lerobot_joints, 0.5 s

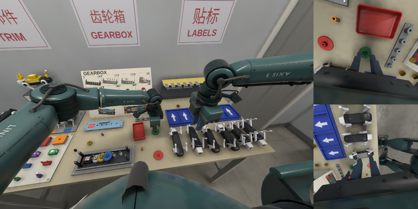R joints 121 55 -117 130 -77 78 -25, 341 -202 202, 0 0 -100, -100 -8 0, 21. L joints 87 2 -107 75 -89 73 -17, 462 -45 51, 0 1 -100, 100 0 0, 27. Torso joints 399. Base. Head -8 42. Camera 112 -11 533, 74 -10 -67, -14 -99 0
{"right_j1.pos": 121.4, "right_j2.pos": 54.7, "right_j3.pos": -117.3, "right_j4.pos": 129.7, "right_j5.pos": -76.5, "right_j6.pos": 78.4, "right_j7.pos": -25.3, "right_grip.pos": 19, "left_j1.pos": 86.5, "left_j2.pos": 2.1, "left_j3.pos": -107.1, "left_j4.pos": 75.1, "left_j5.pos": -89.3, "left_j6.pos": 72.8, "left_j7.pos": -16.8, "left_grip.pos": 24, "t1.pos": 398.6, "forward.pos": 0.0, "left.pos": 0.0, "turn_left.pos": 0.0, "pan.pos": -8.0, "tilt.pos": 41.9}

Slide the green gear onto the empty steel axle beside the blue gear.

{"right_j1.pos": 121.4, "right_j2.pos": 54.7, "right_j3.pos": -117.3, "right_j4.pos": 129.7, "right_j5.pos": -76.6, "right_j6.pos": 78.4, "right_j7.pos": -25.3, "right_grip.pos": 19, "left_j1.pos": 82.9, "left_j2.pos": -0.4, "left_j3.pos": -108.7, "left_j4.pos": 70.7, "left_j5.pos": -91.0, "left_j6.pos": 70.4, "left_j7.pos": -17.8, "left_grip.pos": 24, "t1.pos": 398.6, "forward.pos": 0.1, "left.pos": 0.0, "turn_left.pos": 0.0, "pan.pos": -8.0, "tilt.pos": 41.8}
